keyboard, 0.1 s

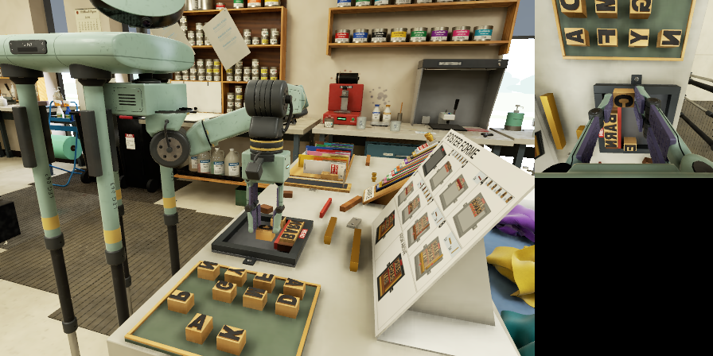R 1 282 617, 0 100 -2, -95 1 30, 33. Base. Camera 365, 0 29 96, 100 -2 0

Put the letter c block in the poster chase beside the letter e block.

> d4 f1 w28 x5
